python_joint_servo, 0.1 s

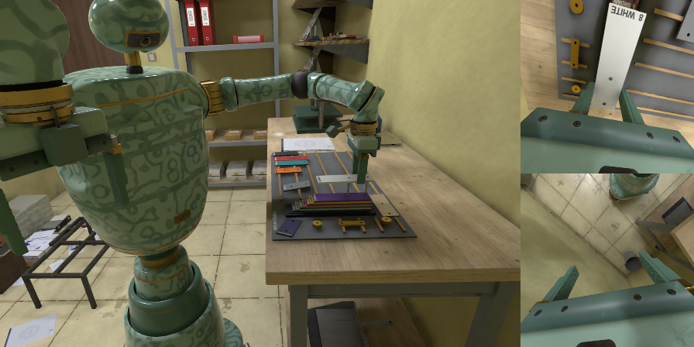R joints 134 67 -100 113 164 -136 99, 386 -334 283, 0 0 -100, 0 100 0, 110. L joints 103 49 -97 86 128 -107 103, 536 309 118, 0 0 -100, -53 85 1, 44. Torso joints 335. Base. Camera 753 -461 463, -53 75 -40, 82 56 -5
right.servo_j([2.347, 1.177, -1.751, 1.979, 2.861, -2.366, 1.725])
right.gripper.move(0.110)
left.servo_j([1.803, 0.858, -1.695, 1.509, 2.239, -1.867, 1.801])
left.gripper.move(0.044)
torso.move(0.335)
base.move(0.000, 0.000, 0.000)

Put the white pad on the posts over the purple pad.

left.servo_j([1.790, 0.857, -1.694, 1.507, 2.226, -1.855, 1.794])
left.gripper.move(0.035)
